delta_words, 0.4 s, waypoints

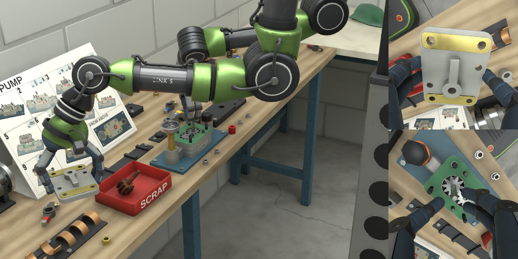R -34 675 1369, 4 100 -3, 34 -4 -94, 24, tips 0 -21 145, 12 20 146, -12 20 147. L -273 612 947, 0 100 0, -89 0 -45, 79, tips 0 48 145, 12 -48 147, -12 -47 147. Base. Camera 1578, -2 47 88, 100 3 0

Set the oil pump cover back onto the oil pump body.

R right 2 up 24 near 2 tipaway 2 ccw 9 tipleft 2 close 1t500500500i500500500m500500500 L up 1 close 16t500486499i500511500m500513500 B500500500
